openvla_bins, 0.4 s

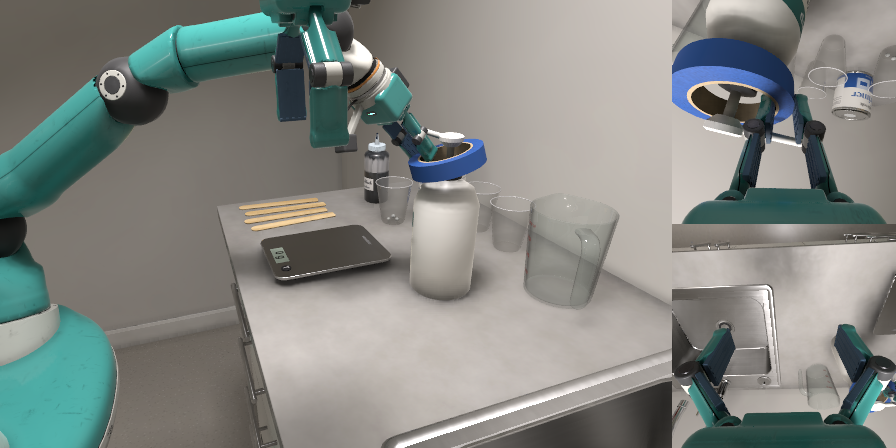R -22 -73 354, 2 92 40, -33 -37 87, 96. L 132 -115 697, 62 57 53, -58 -11 80, 18. Camera 396, -2 -92 -40

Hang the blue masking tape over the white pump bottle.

128 128 128 128 128 128 255 130 140 136 140 149 154 1
